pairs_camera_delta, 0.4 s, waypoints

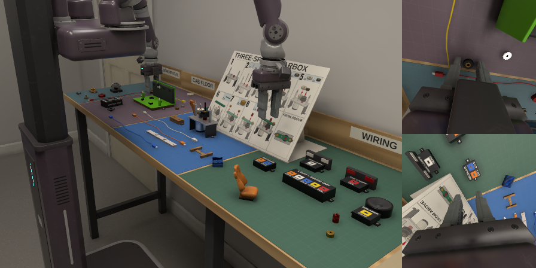R 189 -58 1023, -2 93 36, -94 11 -34, 29. L -241 -222 1799, -1 93 36, -81 20 -55, 35. Base. Camera 464, 1 -93 -36

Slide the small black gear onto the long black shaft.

R: position x=+0 y=+0 z=+0 rotation rx=+0.0 ry=+0.0 rz=+0.0 | L: position x=+0 y=+7 z=+3 rotation rx=+0.6 ry=+0.1 rz=-0.1 | base forward=+0 left=+0 turn_left=+0.0
